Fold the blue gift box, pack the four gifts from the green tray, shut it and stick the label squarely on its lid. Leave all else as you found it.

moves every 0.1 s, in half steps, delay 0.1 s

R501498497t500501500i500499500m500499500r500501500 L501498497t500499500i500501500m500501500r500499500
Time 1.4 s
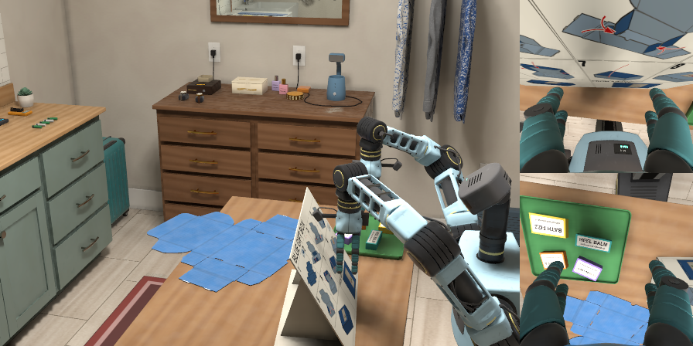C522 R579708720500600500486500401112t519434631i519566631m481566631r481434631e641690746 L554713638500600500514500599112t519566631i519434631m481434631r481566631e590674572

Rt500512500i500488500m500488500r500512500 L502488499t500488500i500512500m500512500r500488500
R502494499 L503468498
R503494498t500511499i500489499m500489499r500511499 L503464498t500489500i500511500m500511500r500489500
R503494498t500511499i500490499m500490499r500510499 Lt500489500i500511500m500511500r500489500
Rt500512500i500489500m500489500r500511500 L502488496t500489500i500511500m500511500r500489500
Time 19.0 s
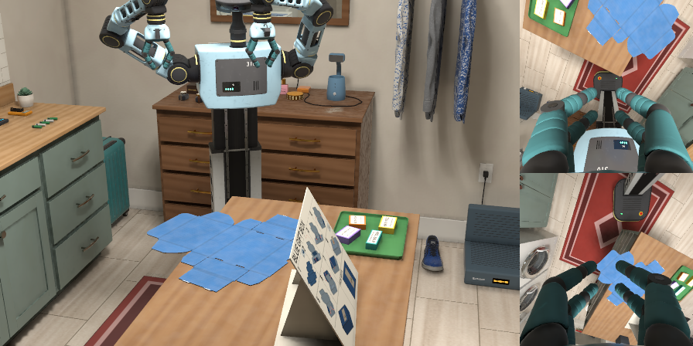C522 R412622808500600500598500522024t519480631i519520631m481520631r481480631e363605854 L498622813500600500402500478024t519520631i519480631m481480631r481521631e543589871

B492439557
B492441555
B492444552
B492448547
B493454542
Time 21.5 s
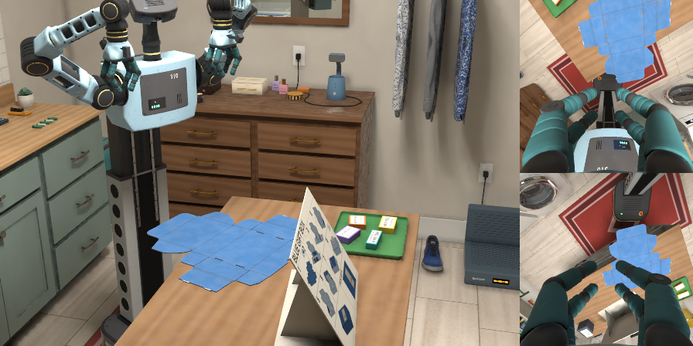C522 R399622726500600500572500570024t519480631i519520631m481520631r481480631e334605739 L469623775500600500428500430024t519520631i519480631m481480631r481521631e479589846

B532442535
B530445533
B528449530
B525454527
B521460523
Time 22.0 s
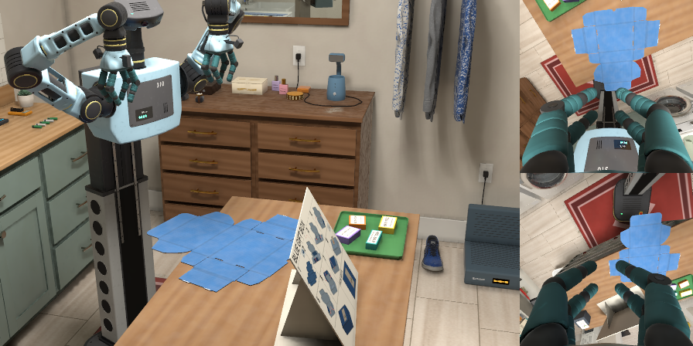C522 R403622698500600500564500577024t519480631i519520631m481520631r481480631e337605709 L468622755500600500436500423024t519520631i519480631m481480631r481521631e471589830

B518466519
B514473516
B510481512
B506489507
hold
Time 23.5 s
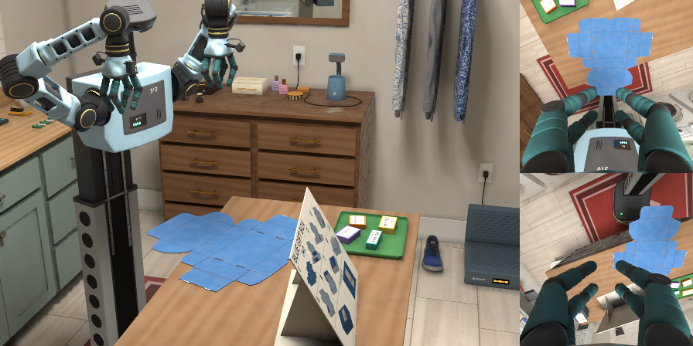C522 R408622681500600500558500581024t519480631i519520631m481520631r481480631e341605686 L469622742500600500442500419024t519520631i519480631m481480631r481521631e466589816

L506516483492500510500
L516528465482500517500
L527540447471500526500e537530492
L540550430460498535500e549542492
L554560415451492543500e559554493
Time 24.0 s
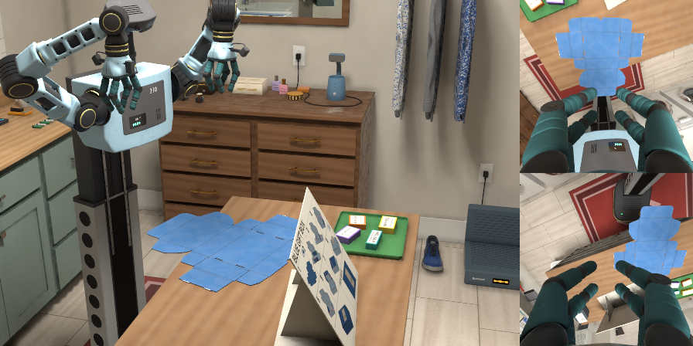C522 R408622681500600500558500581024t519480631i519520631m481520631r481480631e341605686 L471627735489599490442486419024t519520631i519480631m481480631r481521631e472593815

L574570401441484546500e571572495
L598580391433474549500e578588498
L628594390426460548500e582604505
L661608398422444548500e580618513
L688618417422428548500e574630524
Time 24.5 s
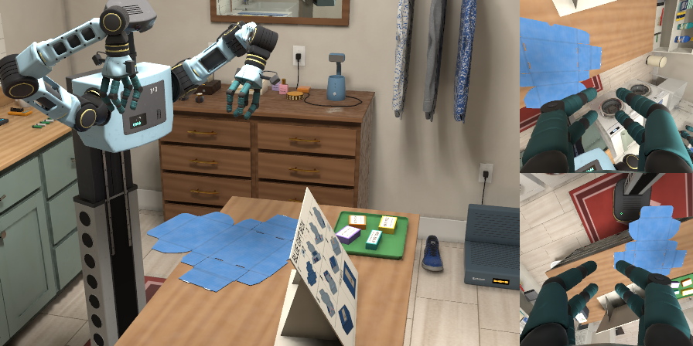C522 R408622681500600500558500581024t519480631i519520631m481520631r481480631e341605686 L489642712464577448467437429024t519520631i519480631m481480631r481521631e487612814

L705618442420412549500e567640535
L713604474421396558500e555638549
L712584512426384567500e540630564
L701572549440380575500e528616567
L678576581458384583500e517598571
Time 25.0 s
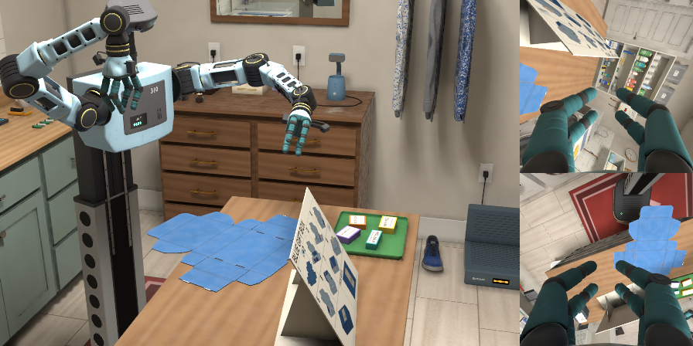C522 R408622681500600500558500581024t519480631i519520631m481520631r481480631e341605686 L526659700487530405528409468025t519520631i519480631m481480631r481521631e497634820

L650598604478392589500e507582570
L613630621498404599500e502570566
L573656631514418606500e496564565
L529668632526434615500e492556558
L495652621532448621500e492550537
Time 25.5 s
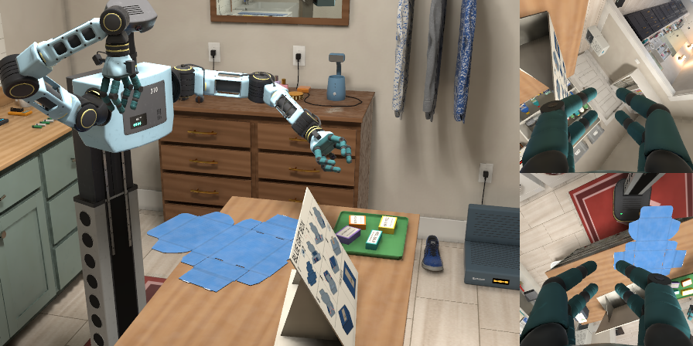C522 R408622681500600500558500581024t519480631i519520631m481520631r481480631e341605686 L559684723545532417583452527025t519520631i519480631m481480631r481521631e499654837

L479610598531460619500e492542510
L482560571524466611500e493536476
L487524549519468603500e495526445
L486508536513470597500e497518428
L473510530511474593500e496512419
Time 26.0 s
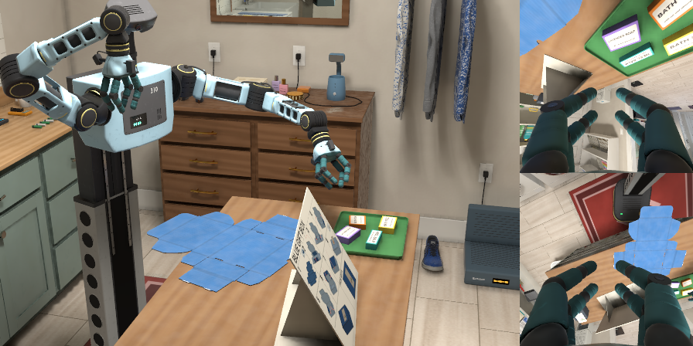C522 R408622681500600500558500581024t519480631i519520631m481520631r481480631e341605686 L557702741522575438586515549025t519520631i519480631m481480631r481521631e497662834

L454516525509478590500e491512422
L437522519509486585500e489508425
L428524515507492579500e487502435
L426522509506498569500e489500442
L434516506505500555500e490500455
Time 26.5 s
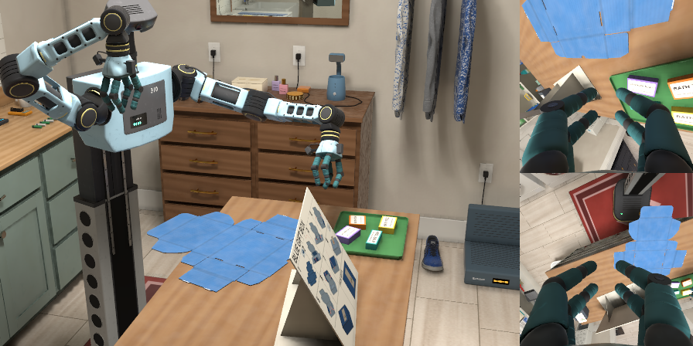C522 R408622681500600500558500581024t519480631i519520631m481520631r481480631e341605686 L547706745481580443556556561025t519520631i519480631m481480631r481521631e495665821

L447510505503502540500
L465506504501502525500
hold
hold
hold
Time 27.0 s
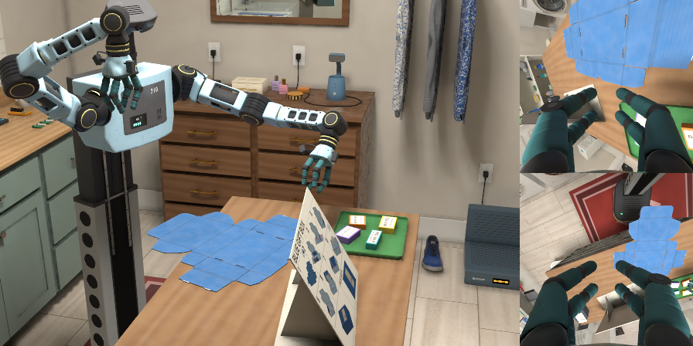C522 R408622681500600500558500581024t519480631i519520631m481520631r481480631e341605686 L538707746463574444542567561025t519520631i519480631m481480631r481521631e494666817

hold
L497502502
hold
R499502503
R505504504503496498500
R514510508507492496500
R526514513514486492500
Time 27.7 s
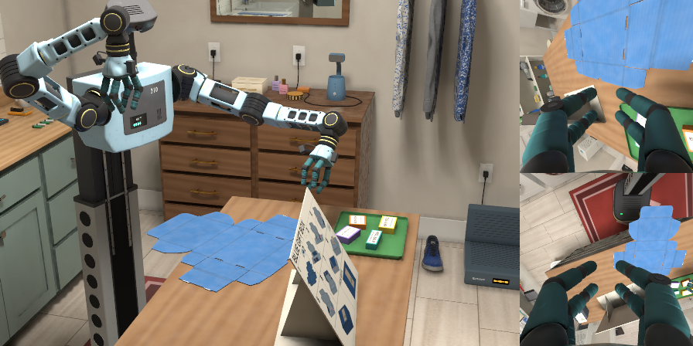C522 R408622681500600500558500582024t519480631i519520631m481520631r481480631e341605686 L538707746462574445542567561025t519520631i519480631m481480631r481521631e494666817

R541520518518482487500
R553524522525476483500
R566528529529472478500
R576528534535468472500e537520476
R586528540541468467500
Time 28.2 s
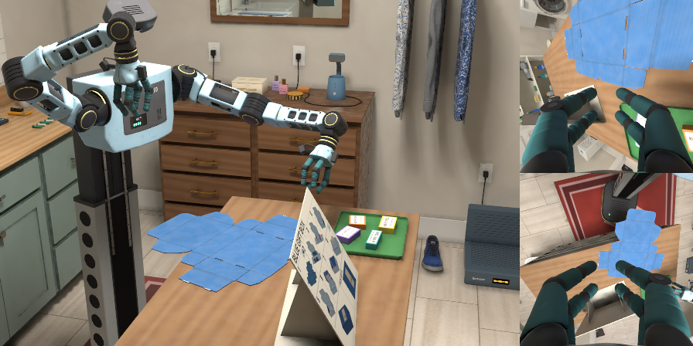C522 R419627686509598517543481588024t519480631i519520631m481520631r481480631e346607683 L538707746463574445542567561025t519520631i519480631m481480631r481521631e494666817

R593526543548468460500
R602524542551470453500
R607518539556474446500e543548467
R612512532558480440500e542556466
R615506518561490434500e540568465
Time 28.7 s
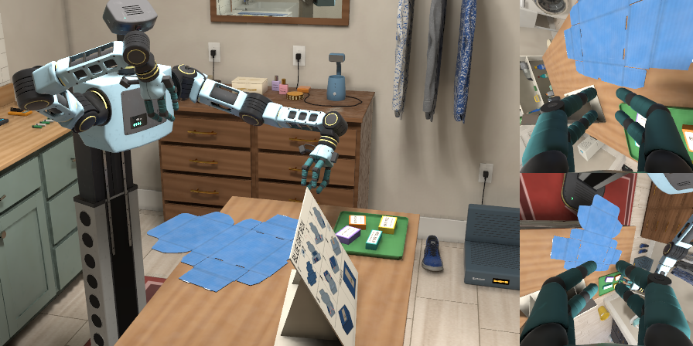C522 R440631694528581552512443581024t519480631i519520631m481520631r481480631e354615677 L538707746463574445542567561025t519520631i519480631m481480631r481521631e494666817

R619504497563502430500e536572470
R619504474562516428500e530578473
R619508442561532429500e530584476
R614520410555548432500e518590480
R611540381547562435500e520596483
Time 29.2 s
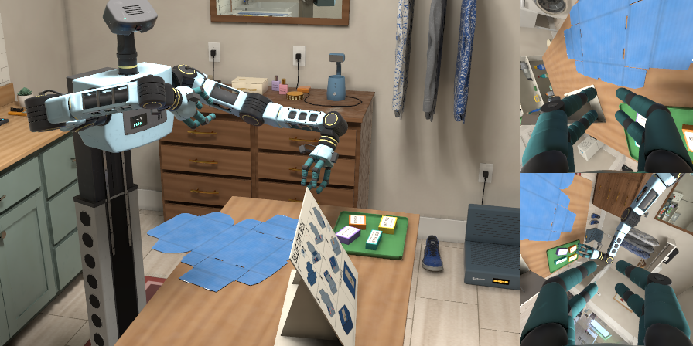C522 R466630691559531574480417551024t519480631i519520631m481520631r481480631e361631671 L538707746463574445542567561025t519520631i519480631m481480631r481521631e494666818

R610560368530572436500e523598489
R613580373505578437500
R613594396479578441500
R608602427457576451500
R601608454445572465500e557600522
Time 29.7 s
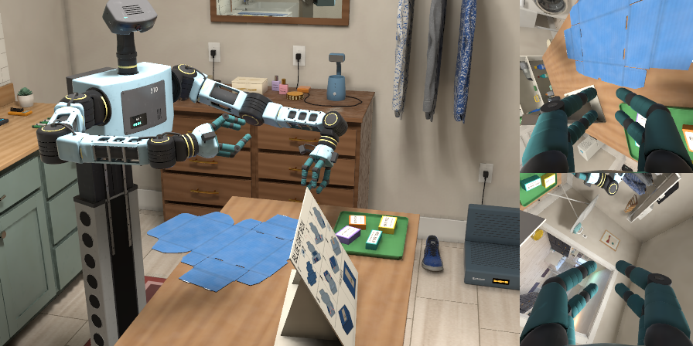C522 R488640668589491544466422553024t519480631i519520631m481520631r481480631e366647670 L538707746463574445542567562025t519520631i519480631m481480631r481521631e494666818

R590616472438570481500e558600531
R578628482438568497500e553598538
R564644483440564512500e551598547
R548664479448560530500
R533686473466554548500e545596564
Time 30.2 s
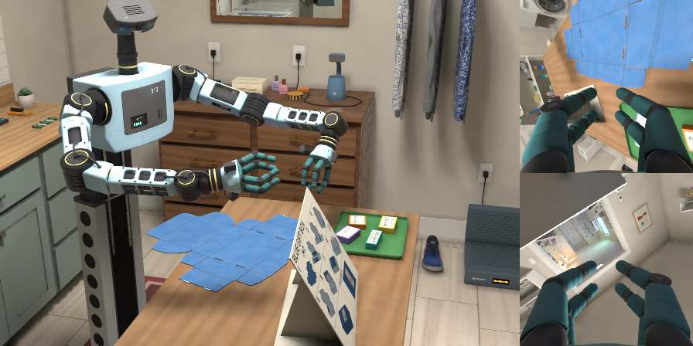C522 R507664659599487504491457590024t519480631i519520631m481520631r481480631e378668676 L538707746463574445542567561025t519520631i519480631m481480631r481521631e494666818

R519704473493546567500e548586569
R509702492530530575500e555564565
R508670525565510571500e560534555
R512612563590492554500e564508541
R518552594600478539500
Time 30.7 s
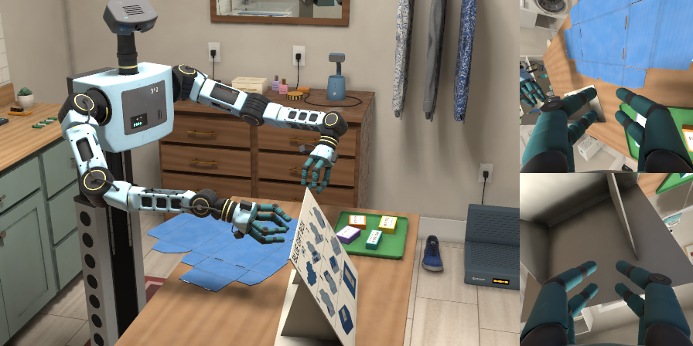C522 R513706655592535480534459584024t519480631i519520631m481520631r481480631e390685690 L538707746463574445542567561025t519520631i519480631m481480631r481521631e494666818

R520500613600468524500
R515462619596458518500
R499442608584450516500
R476442574561446517500
R452464533532448523500
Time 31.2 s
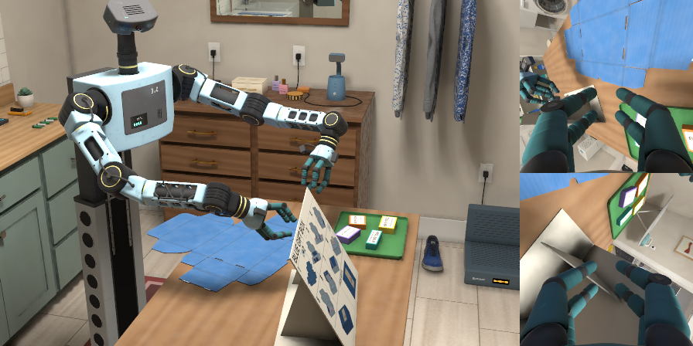C522 R515705678582547533528418550024t519480631i519520631m481520631r481480631e401678693 L539707746462574445542567561025t519520631i519480631m481480631r481521631e494666818

R430490492508456530500
R416512464494464536500
R407522448487472540500
R405522445486478539500
R409516452486482536500
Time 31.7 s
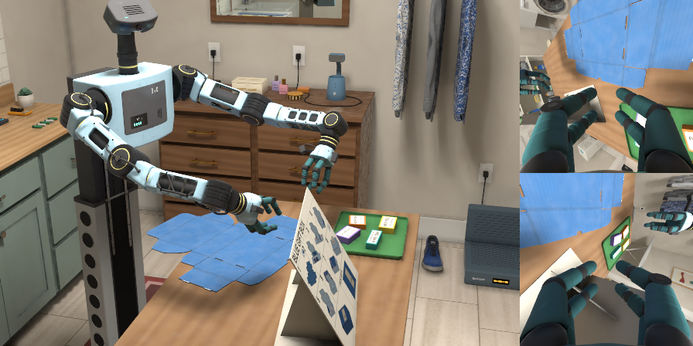C522 R503704677560558555530420552024t519480631i519520631m481520631r481480631e407667691 L539707746462574445542567561025t519520631i519480631m481480631r481521631e494666818

R417510458489486532500
R431506469491490528500
R445504477494494522500
R462502487495496515500
R475502494
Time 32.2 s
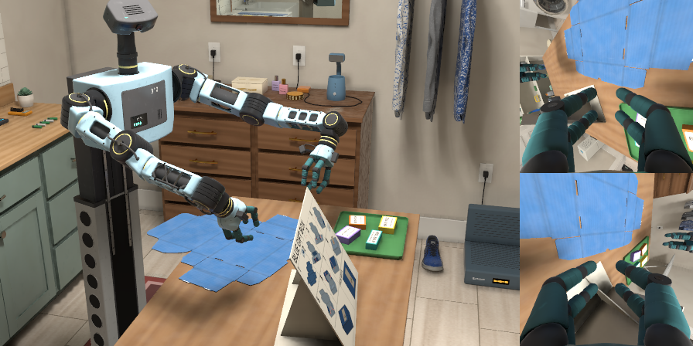C522 R488707669541572556540431560024t519480631i519520631m481520631r481480631e409657690 L538707746462574445542567561025t519520631i519480631m481480631r481521631e494666818

hold
hold
hold
hold
hold
R484508512 L483508510
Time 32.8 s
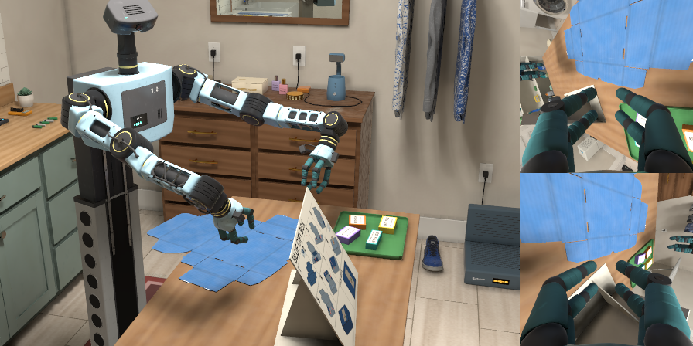C522 R485707668538574555542433561024t519480631i519520631m481520631r481480631e409656690 L538707746462574445542567561025t519520631i519480631m481480631r481521631e494666818

R468516521e425592468 L467516519
R454524532e407606469 L455524526
R448524533 L450524529
R444528535 L446528534
R430540546 L431540545
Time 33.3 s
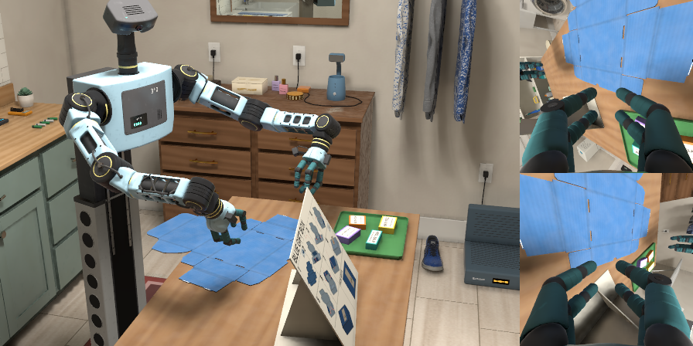C522 R478711673538575554542434562024t519480631i519520631m481520631r481480631e393675685 L531711750463575445542567562025t519520631i519480631m481480631r481521631e492675830

R412552559 L412552556
R397558570 L397558565
R390562574 L388560571
R389562575 L387562572
R390564574 L388564571
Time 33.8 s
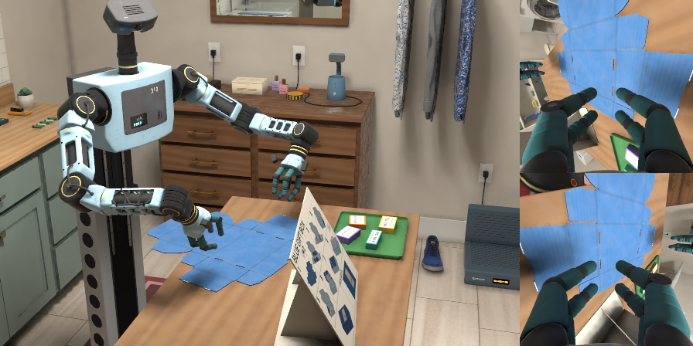C522 R461721684538575554542434562024t519480631i519520631m481520631r481480631e372687685 L514721762464575444542566562025t519520631i519480631m481480631r481521631e485684848

R392564573 L390566570
R401566568 L398566563
R431574548 L426574544
R463580529 L459578522
R490574511 L487574505
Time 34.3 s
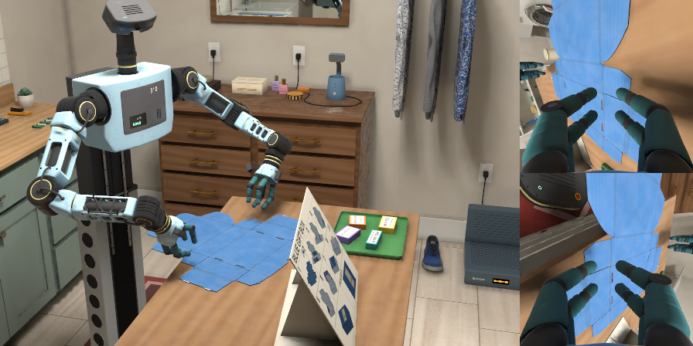C522 R441736698538574555542433562024t519480631i519520631m481520631r481480631e348692691 L493736774463574444542567561025t519520631i519480631m481480631r481521631e473687869

R500558504 L498558497
R503536505 L497536495
R503518510 L490516492
R505506513 L488506491
R507502517 L488502488
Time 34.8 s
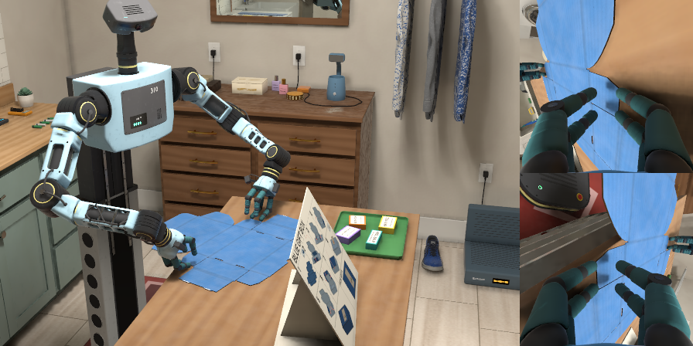C522 R442744699538574555542433561024t519481631i519520631m481520631r481481631e349694693 L492744773462574445542567561024t519520631i519480631m481480631r481521631e471690866

Rr500498500 L494500490
R505500509t500499500 L496498493
R504498507 L496496493r500499500
R504494507 L496492493
R502486508t500501500 L494486494
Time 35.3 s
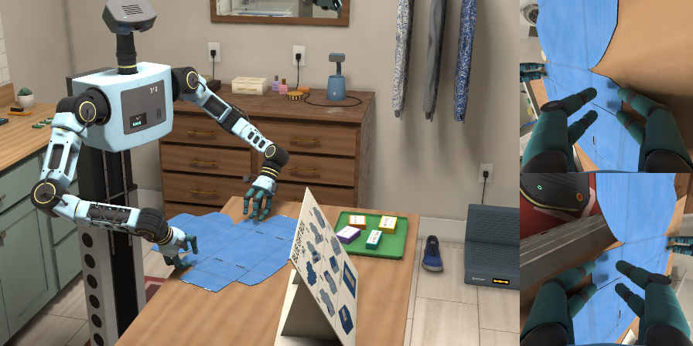C522 R443743700538575555542434562026t519478631i519520631m481520631r481478631e350695693 L492743772463575445542566562027t519523632i519480631m481480631r481523631e472690866

R502480511t500502500 L492480495t500496499r500496499
R496472516t500504499i500495499m500495499r500505499 L483474499
R490468527t500508498i500490497m500490497r500510497e484486489 L472468500t500495499r500495499
R486464536t500508498i500491497m500491497 L462464499t500496499i500502500m500502500
R488462542 L456462496t500494498i500507498m500507498r500491497
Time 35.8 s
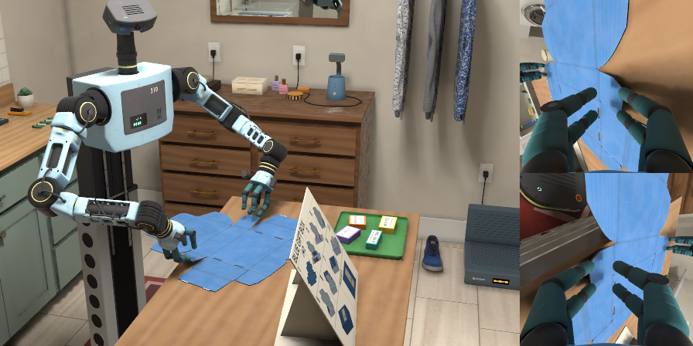C522 R442737702537575554543434562019t518477631i519513629m481513629r481480630e347692691 L489737772463575445542566562027t519524631i519480631m481480631r481523631e472688869

R492462549i500498499m500498499 L452464489t500492498i500509498m500509498r500489497
R493464548t500497501i500509502m500509502r500496502 L453464488t500500501i500498500m500498500r500501500
R498470552 L450470483t500503501
R501478557t500497501i500508502m500508502 L446478476t500503501r500505502
R505488564 L442488472i500497501m500497501
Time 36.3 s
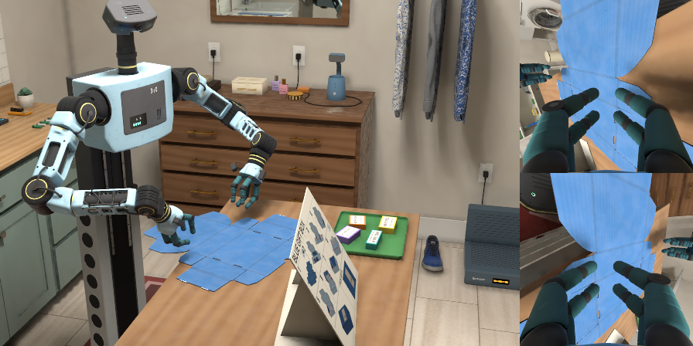C522 R441730713538575555542434562023t519480631i519519630m481519630r481481631e344692692 L479730769463575445542567562023t519520631i519481630m481481630r481519631e471687871

R507498568 L439498467
R509508571 L437508465
R511516570 L440516461
R517524564500498500500 L448522459
R522530557 L458530457
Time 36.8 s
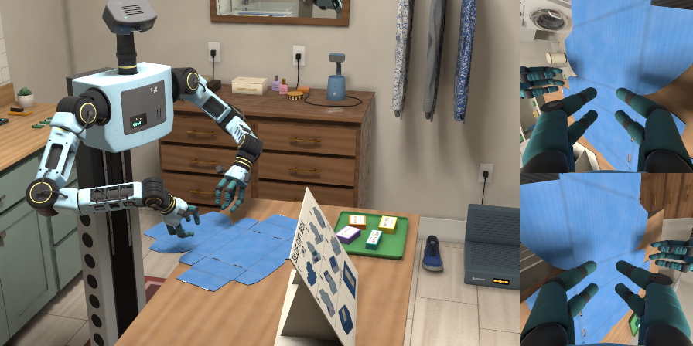C522 R443731726538575555542433562025t519479631i519520631m481520631r481480631e345694694 L468731762463574445542567562025t519520631i519479631m481479631r481521631e470690868

R526538548 L467540459
R523546540 L471546463
R517548529 L479548473
R512544521 L484542481
R504532511 L492532491
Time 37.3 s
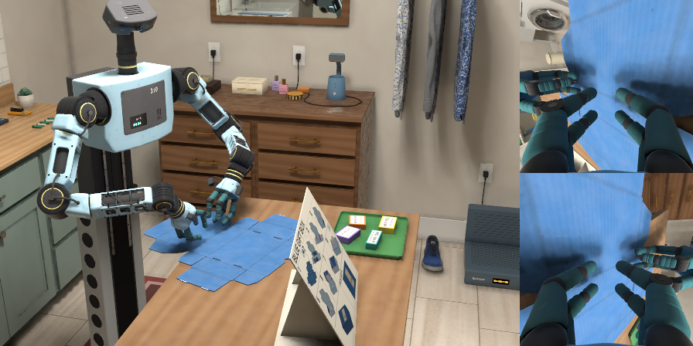C522 R448739734537574555542433562025t519479631i519520631m481520631r481480631e351700699 L462739754462574445542567561025t519520631i519479631m481479631r481521631e467697860

R500516504 L496516498
R494486494 L502486508
R488458484 L508458518
R477440469 L519440533
R469438456 L530440547
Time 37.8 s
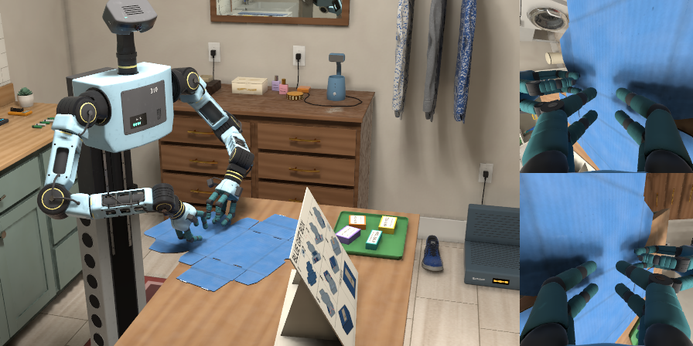C522 R447737733538575555542433562025t519479631i519520631m481520631r481480631e350699698 L463736756463574445542567562025t519520631i519479631m481479631r481521631e468696861

R458450441 L538452561
R453464428 L549464571
R451478406 L568478580
R464486389 L589486575
R509496381 L613496538
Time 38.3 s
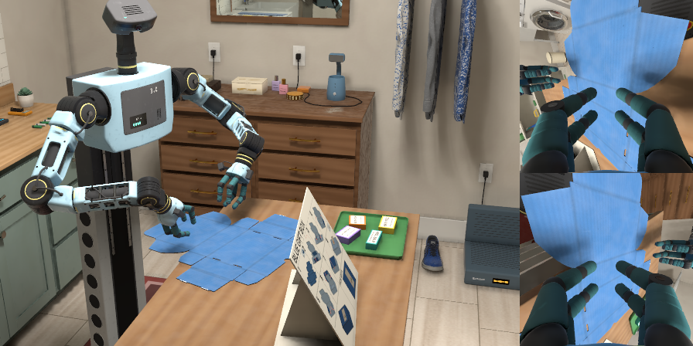C522 R438729717538575555542433562025t519479631i519520631m481520631r481480631e341690691 L474729770463574444542567561025t519520631i519479631m481479631r481521631e471685873

R555504384 L630504493
R592510388 L640508457
R604512390 L643510443
R607510390 L640510443
R605512394 L639512444
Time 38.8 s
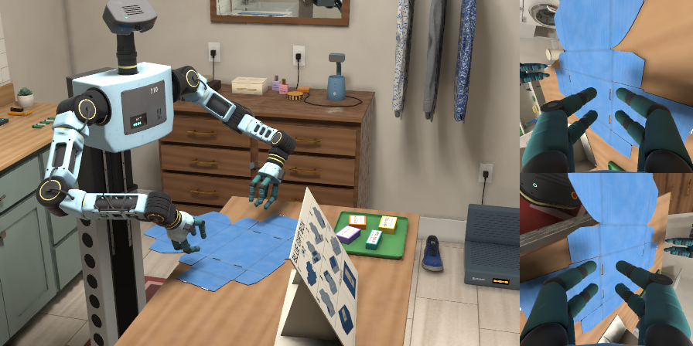C522 R454730693537574556541433561025t519479631i519521631m481520631r481480631e361691688 L503730764461574445541568561025t519520631i519479631m481479631r481521631e479688857

R609520401497502499500 L633522438
R604530416 L618530437
R574526445 L579528453
L539516475
R510506494 L510506494502498496500
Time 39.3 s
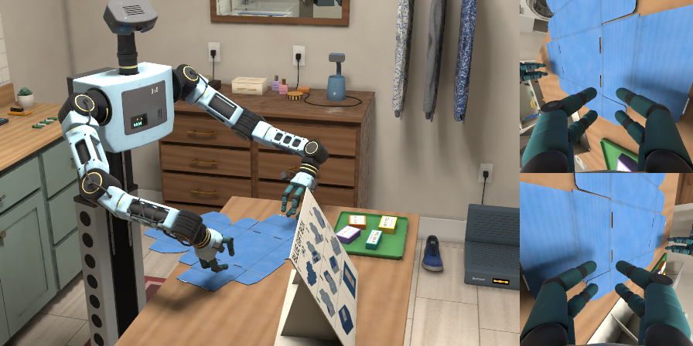C522 R472734677537574557542432561025t519479631i519521631m481520631r481480631e388684688 L525734753461574445541568561025t519520631i519479631m481479631r481521631e486685833

hold
L497500502
hold
hold
R500502500
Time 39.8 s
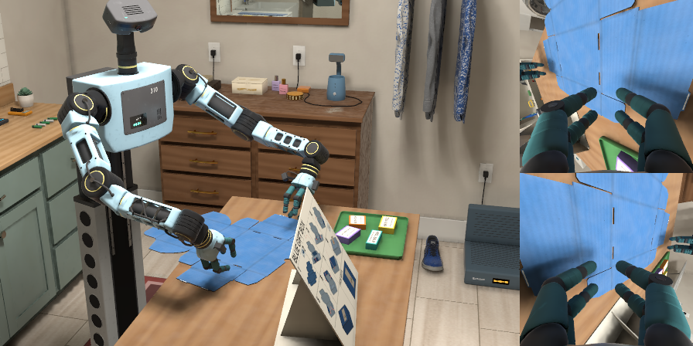C522 R472734677537574555542433562025t519479631i519521631m481520631r481480631e388684688 L524734753462574445542567562025t519520631i519479631m481479631r481521631e486685833

R500502500 L497504499
R497504499 L497504499
hold
hold
hold
